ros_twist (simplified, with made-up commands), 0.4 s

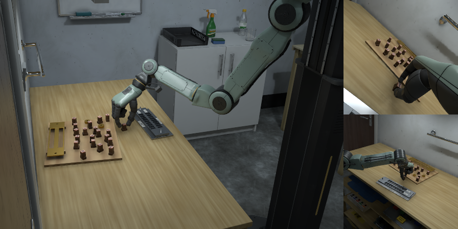R 584 -318 34, 6 1 -100, 97 25 6, 10, tips 19 36 148, 21 77 150, 8 52 89, -13 49 80. Base. Camera 795 1110 774, -26 -86 -43, -96 26 4

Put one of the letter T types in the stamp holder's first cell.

twist: {linear: {x: 0.000, y: 0.000, z: 0.000}, angular: {x: 0.00, y: 0.00, z: 0.00}}
gripper: {position: 0.001}
thumb: {thumb_x: 0.000, thumb_y: 0.014, thumb_z: 0.000}
index: {index_x: 0.001, index_y: -0.017, index_z: 0.000}
middle: {middle_x: 0.000, middle_y: 0.000, middle_z: 0.000}
ring: {ring_x: 0.000, ring_y: 0.000, ring_z: 0.000}
cmd_vel: {linear: {x: 0.000, y: 0.000}, angular: {z: 0.000}}
